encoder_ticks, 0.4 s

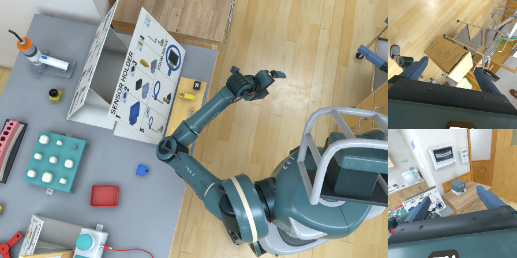R joints 41 63 27 141 -95 77 30, 353 -261 524, 89 45 -7, 45 -89 0, 110. L joints 57 25 -61 107 -105 67 80, 427 -61 169, 7 -69 -72, 16 -70 69, 110. Torso joints 444. Base. Camera 20 356 1385, 27 -8 -96, -32 -95 -1
2512,2765,2358,3653,966,2927,2388,110,2702,2333,1356,3267,859,2815,2963,110,444,0,0,2048

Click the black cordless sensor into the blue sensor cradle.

2511,2764,2359,3653,966,2928,2387,110,2885,2255,1111,3121,884,2899,3198,110,444,0,0,2048
